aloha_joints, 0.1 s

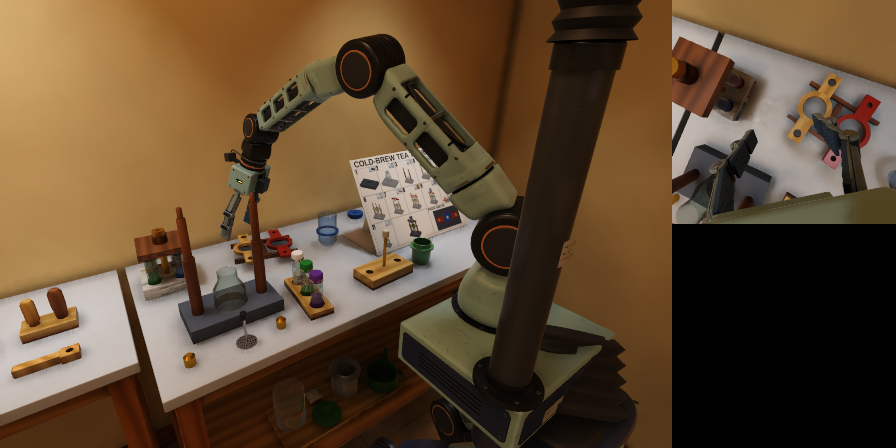R joints -26 41 -13 79 22 44 148, 658 240 872, 27 21 -94, 58 -81 -1, 96. Torso joints 246. Base. Camera -260 537 1278, 76 -51 -40, -56 -83 -1
[-0.462, 0.710, -0.228, 1.378, 0.388, 0.764, 2.592, 0.70, 0.246, 0.000, 0.000, 0.000]

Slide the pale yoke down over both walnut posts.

[-0.435, 0.853, -0.265, 1.204, 0.383, 0.839, 2.656, 0.70, 0.246, 0.000, 0.000, 0.000]
